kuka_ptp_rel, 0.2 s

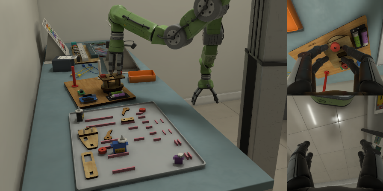R joints 92 -14 25 45 162 66 62, 71 -458 601, 0 0 -100, 99 13 0, 126, tips 18 -74 147, 18 74 147, -18 74 147, -18 -74 147. L joints -29 27 9 74 128 133 69, 549 -44 930, 10 1 -100, -1 100 1, 35, tips 18 26 146, 18 -25 146, -18 -25 147, -18 25 147. Torso joints 789. Base. Camera 314 1284 1314, 8 -93 -36, -100 -7 -3

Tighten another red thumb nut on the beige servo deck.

L: PTP_REL {A1 -0.10, A2 0.95, A3 -1.07, A4 0.02, A5 -3.83, A6 3.22, A7 21.92}
